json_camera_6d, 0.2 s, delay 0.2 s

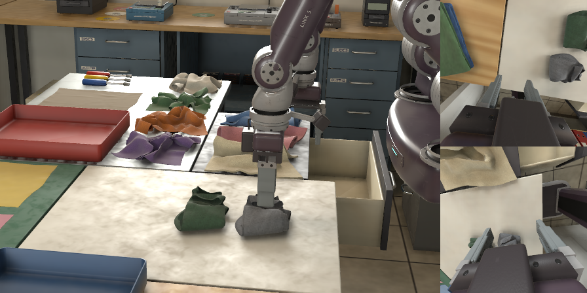R 166 -24 1554, -5 93 36, 99 9 -10, 94. L 81 80 1219, -2 94 35, 12 -34 93, 50. Base. Camera 1456, 2 -94 -34
{"right": {"position": [0.166, -0.024, 1.554], "rotation": [0.121, -0.348, 0.930, 0.991, 0.087, -0.096], "gripper": 0.094}, "left": {"position": [0.081, 0.080, 1.219], "rotation": [-0.993, -0.058, 0.103, 0.116, -0.341, 0.933], "gripper": 0.050}, "base": [0.000, 0.000, 0.000]}

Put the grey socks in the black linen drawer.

{"right": {"position": [0.135, 0.016, 1.490], "rotation": [0.121, -0.341, 0.932, 0.992, 0.084, -0.098], "gripper": 0.094}, "left": {"position": [0.082, 0.080, 1.219], "rotation": [-0.993, -0.057, 0.103, 0.116, -0.341, 0.933], "gripper": 0.050}, "base": [0.000, 0.000, 0.000]}
